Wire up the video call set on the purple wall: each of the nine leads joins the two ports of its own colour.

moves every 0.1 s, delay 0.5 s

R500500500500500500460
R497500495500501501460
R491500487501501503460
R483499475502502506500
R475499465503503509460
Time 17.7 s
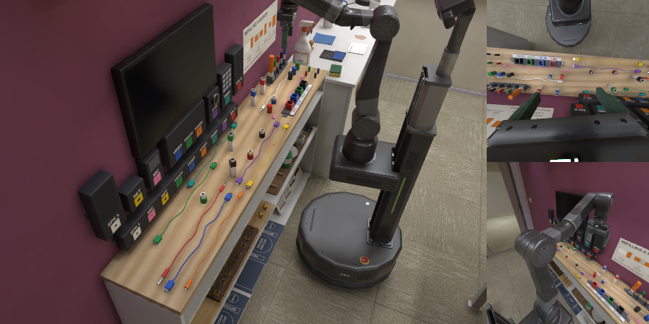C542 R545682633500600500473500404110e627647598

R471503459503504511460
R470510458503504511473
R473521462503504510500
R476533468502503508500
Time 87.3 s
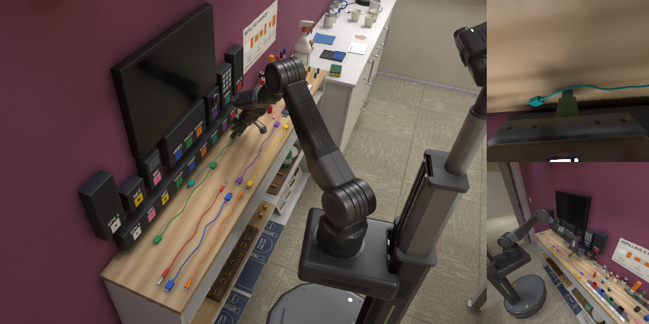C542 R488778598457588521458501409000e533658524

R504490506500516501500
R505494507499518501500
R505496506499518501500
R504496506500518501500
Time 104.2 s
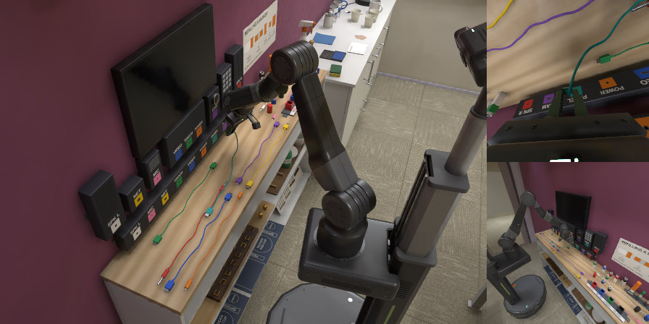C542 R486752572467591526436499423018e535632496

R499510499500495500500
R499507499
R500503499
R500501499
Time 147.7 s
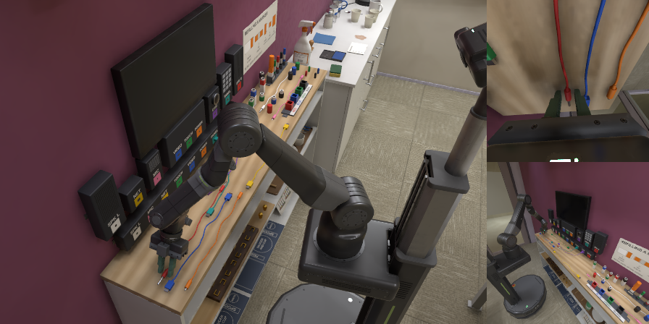C542 R438778425482591462591500459024e498645439

hold
hold
R501497500
R501493500
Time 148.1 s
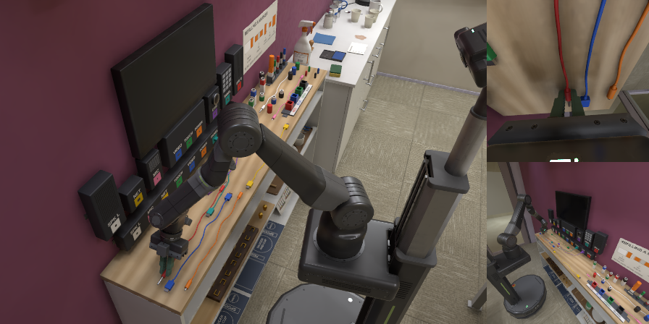C542 R438778425483591462591500459011e498645439

R502488501
R502483502
R502478504
R502472506500501500500
R503467508500502500500
R504462510500504500500
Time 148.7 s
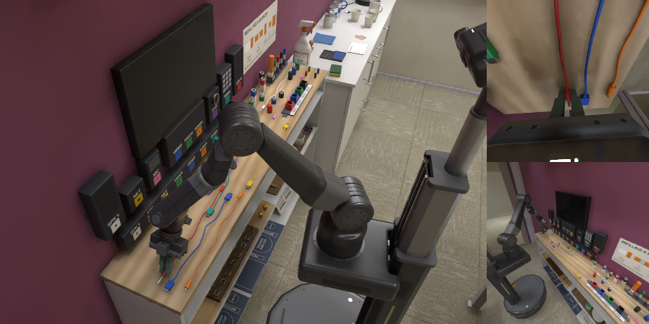C542 R438776425482591462591500459011e498644439

R504457513500505500500
R505453515500505500500
R505451519500506500500
R506451522500508500500
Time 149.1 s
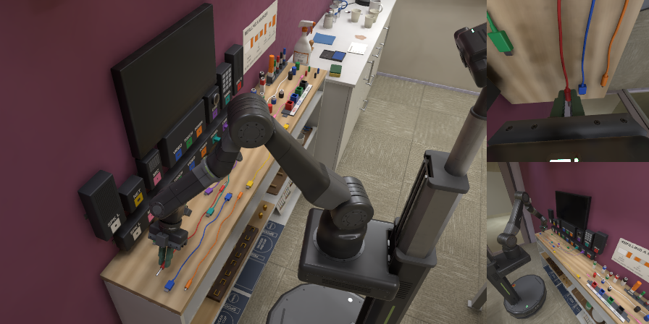C542 R438766426482591462591500458011e504639440

R507452525500508500500
R509454529500509500500
R510457532500509500500
R510459533500509500500
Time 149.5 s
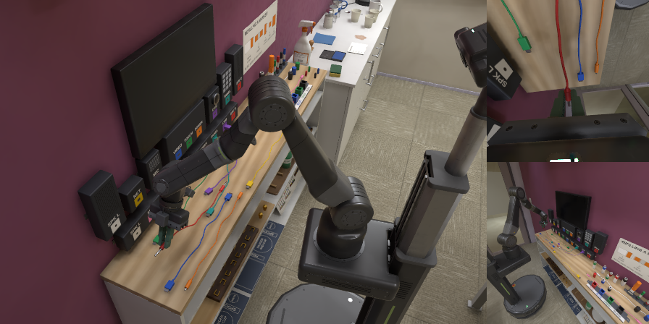C542 R440747432479591463587500451011e516629442

R511461535500509500500
R512462537500508500500
R514464539500508500500
R515466540501508500500
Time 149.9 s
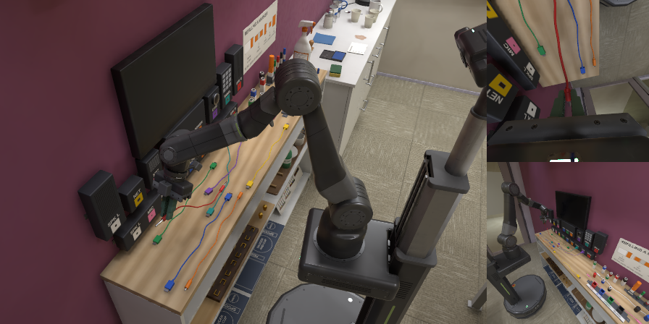C542 R443727444474591466580500440011e531621446

R515466541501508500500
R515466541500508500500
R515466541500507500500
R514466540500507500500
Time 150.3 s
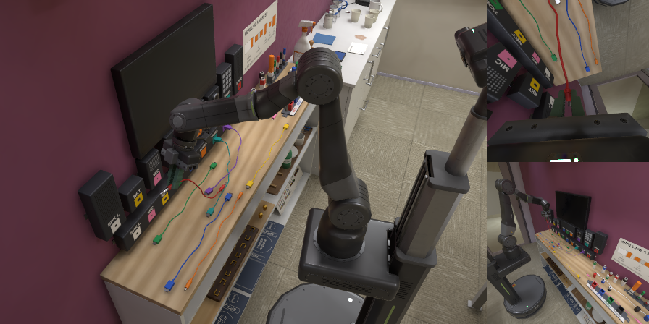C542 R447711459470591469572500431011e543616450

R514465538500508500500
R514465536500509500500
R513468534501509500500
R512471531501510500500
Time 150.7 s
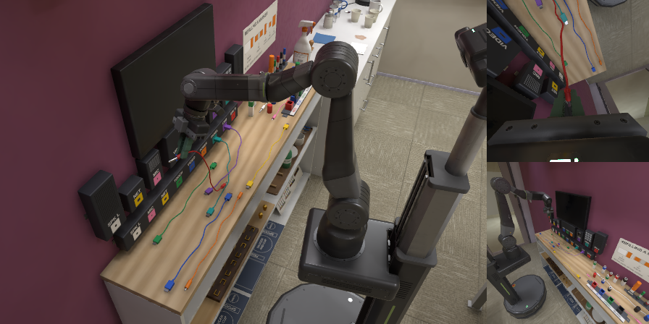C542 R454696477467591473563500423011e552613453

R511474527500512500500
R510477524500513500500
R509482521500514500500
R508486519500516500500
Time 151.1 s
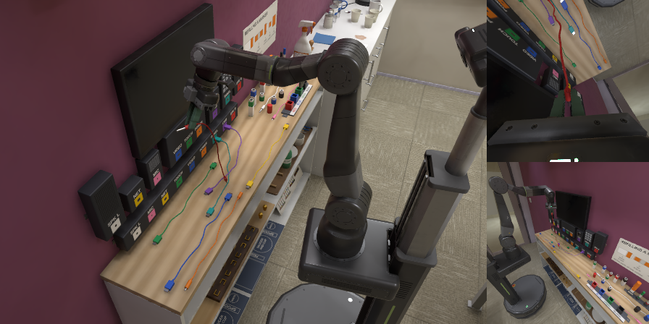C542 R460681493464590478553500415011e557612455

R507490516500517500500
R507494513500518500500
R507497511501518500500
R507498510501518500500
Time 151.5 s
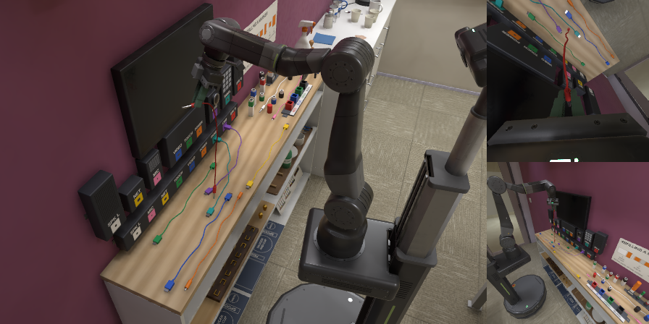C542 R464671505460591485537500407011e559612456

R506499510500518500500
R506500510500519500500
R506500510500519500500
R507499509500519500500
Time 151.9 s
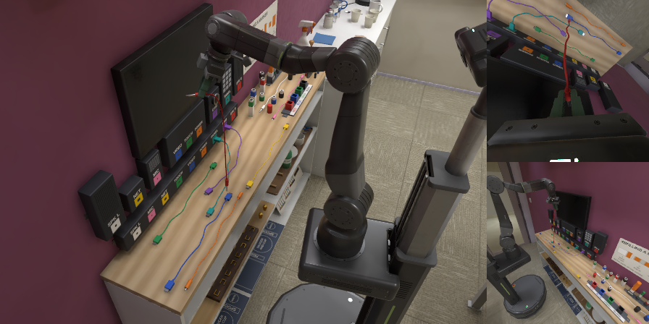C542 R467667512458591495512500401011e562611455

R507500509500518500500
R507500510501518500500
R507499510501519500500
R507499509500519500500
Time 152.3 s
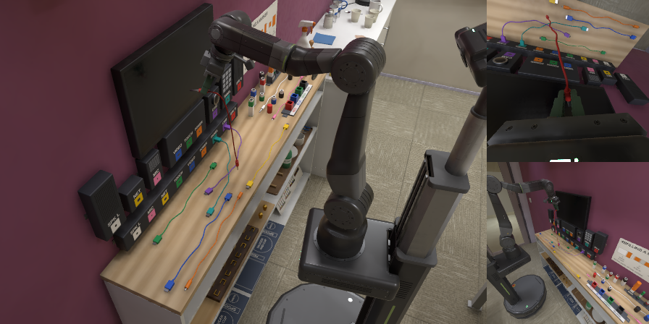C542 R469667517458591507485500401011e565611453

R507499509500518500500
R507500510500518500500
R508500510500519500500
R508499510500519500500
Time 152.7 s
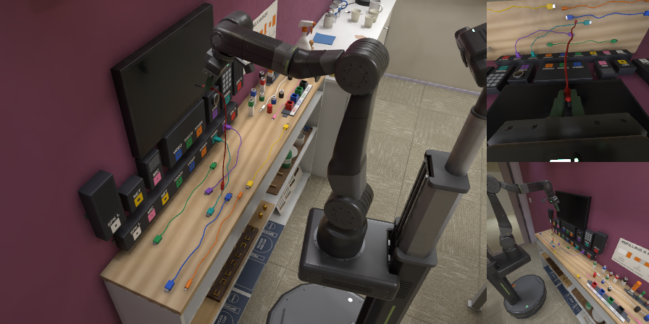C542 R472667521462590518458501409011e566611452

R507499509500518500500
R507500509500517500500
R507500508500516500500
R507499507501515500500
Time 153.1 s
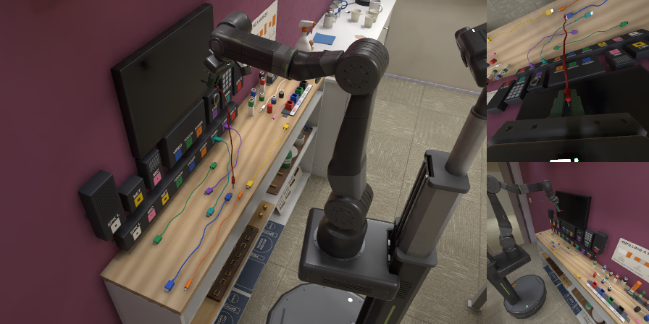C542 R475667525468590528435500424011e566611452

R505499505501512500500
R504500504500510500500
R504499503500508500500
R504499503500507500500
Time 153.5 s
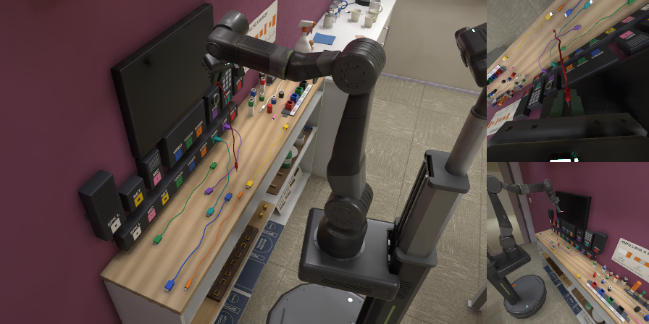C542 R478667530476591535417500444011e565611452

R503499501500505500500
R501500501
hold
hold
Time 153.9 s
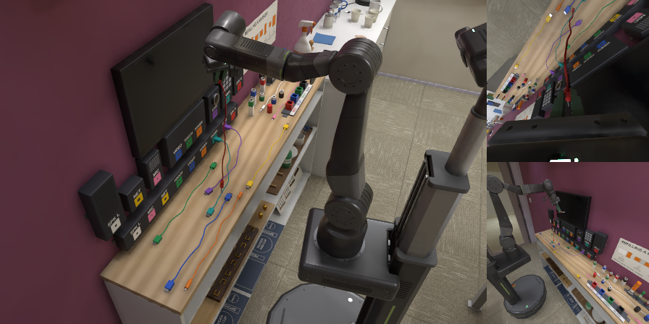C542 R480667532483590539408500460011e563611453

R501499499
hold
hold
hold
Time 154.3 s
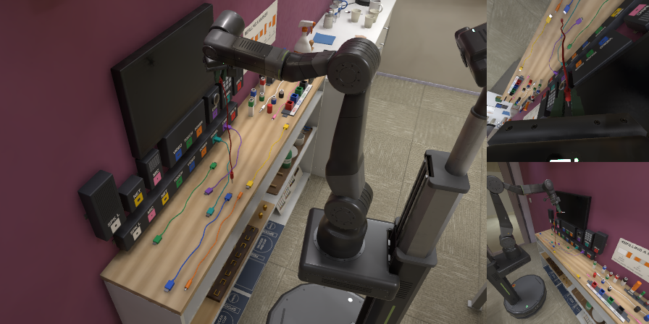C542 R481667533485590540406500465011e562611454

R501500498
hold
hold
hold
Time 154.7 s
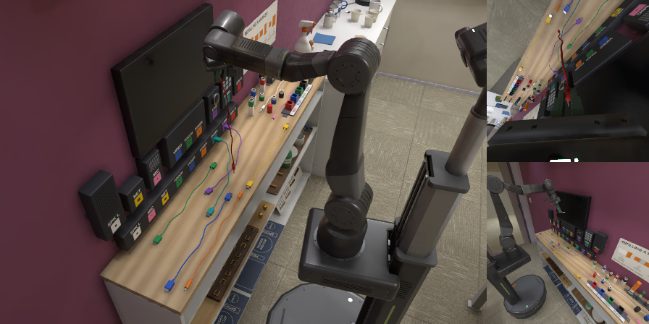C542 R481667533485590540406500465011e562611454

hold
hold
hold
hold
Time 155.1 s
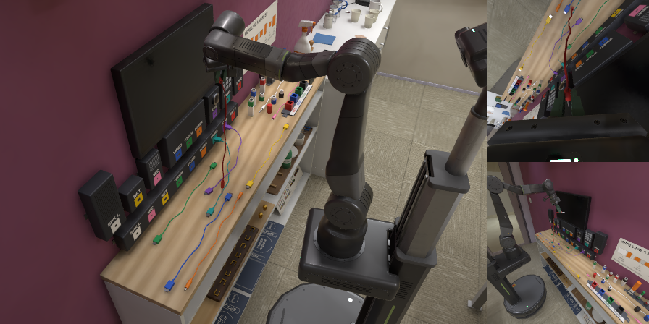C542 R481667533485590540406500465011e563611453

hold
hold
hold
hold
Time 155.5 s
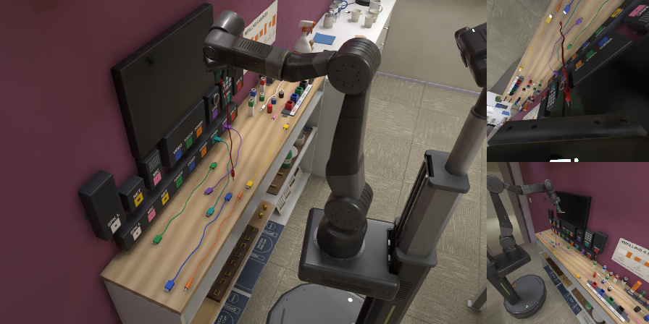C542 R481667533485590540406500465011e563611453

hold
hold
hold
hold
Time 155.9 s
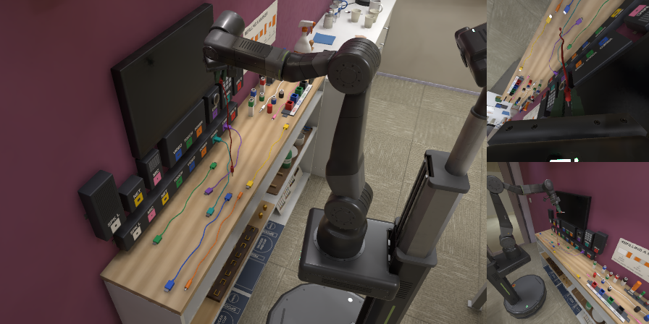C542 R481667533485590540406500465011e563611453

hold
hold
hold
hold
